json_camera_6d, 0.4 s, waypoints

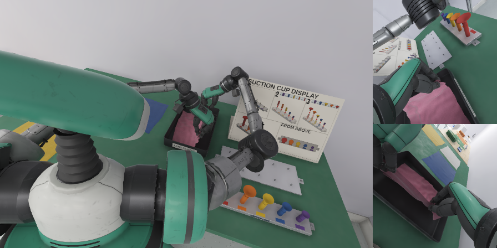R 100 -71 879, -11 72 69, -99 -15 0, 0, tips 18 38 126, 22 52 126, 4 45 125, -13 47 122, -28 49 109. L 59 42 745, -11 73 68, -95 -27 13, 0, tips 13 -36 125, 20 -50 125, 4 -49 127, -12 -47 122, -28 -49 109. Base. Camera 619, 11 -74 -67
{"right": {"position": [0.100, -0.071, 0.879], "rotation": [-0.107, 0.677, -0.728, -0.989, -0.151, 0.004], "gripper": 0.000, "thumb": [0.018, 0.038, 0.126], "index": [0.022, 0.052, 0.126], "middle": [0.004, 0.045, 0.125], "ring": [-0.013, 0.047, 0.122], "little": [-0.028, 0.049, 0.109]}, "left": {"position": [0.059, 0.042, 0.745], "rotation": [-0.277, 0.630, -0.726, -0.955, -0.266, 0.133], "gripper": 0.000, "thumb": [0.013, -0.036, 0.125], "index": [0.020, -0.050, 0.125], "middle": [0.004, -0.049, 0.127], "ring": [-0.012, -0.047, 0.122], "little": [-0.028, -0.049, 0.109]}, "base": [0.000, 0.000, 0.000]}

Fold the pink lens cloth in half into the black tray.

{"right": {"position": [0.111, -0.067, 0.876], "rotation": [-0.169, 0.706, -0.688, -0.980, -0.193, 0.042], "gripper": 0.000, "thumb": [0.017, 0.059, 0.118], "index": [0.020, 0.039, 0.121], "middle": [0.004, 0.041, 0.123], "ring": [-0.013, 0.047, 0.122], "little": [-0.028, 0.050, 0.109]}, "left": {"position": [0.059, 0.041, 0.744], "rotation": [-0.282, 0.622, -0.730, -0.953, -0.271, 0.138], "gripper": 0.000, "thumb": [0.017, -0.059, 0.118], "index": [0.020, -0.039, 0.121], "middle": [0.005, -0.042, 0.123], "ring": [-0.012, -0.048, 0.122], "little": [-0.028, -0.049, 0.109]}, "base": [-0.001, 0.000, 0.001]}
